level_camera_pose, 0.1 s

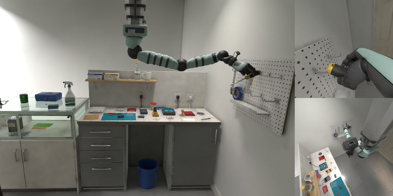R 699 104 1254, 74 66 -10, -3 -11 -99, 26, tips 15 25 124, 22 67 125, 5 66 125, -12 43 56, -28 40 51. Base. Camera 1514, 1 22 98, 100 -3 0
R675526564574566490497489401026t500500500i500500500m500500500r500500500l500500500 B500500500

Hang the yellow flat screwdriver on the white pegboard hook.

R675527564576564490496489401011t503529490i499484495m500486494
